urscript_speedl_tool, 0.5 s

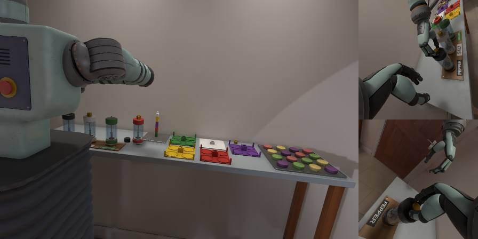R -525 240 961, 1 100 0, -94 1 33, 15, tips 12 25 104, 20 52 105, 5 52 105. L -672 197 967, 0 100 0, -72 0 -70, 33, tips 13 -17 104, 20 -62 105, 6 -62 105. Base. Camera 1244, 2 24 97, 100 -8 0

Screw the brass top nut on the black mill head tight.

speedl(in_tool([-0.001, 0.001, 0.001, 0.00, 0.01, 2.06]), a=5) # right
rq_move(253) # right
set_thumb([0.000, 0.000, 0.000]) # right
set_index([0.000, 0.000, 0.000]) # right
set_middle([0.000, 0.000, 0.000]) # right
speedl(in_tool([0.000, 0.000, 0.000, 0.00, 0.00, 0.00]), a=5) # left
rq_move(153) # left
set_thumb([0.000, 0.000, 0.000]) # left
set_index([0.000, 0.000, 0.000]) # left
set_middle([0.000, 0.000, 0.000]) # left
set_base([0.000, 0.000, 0.000])
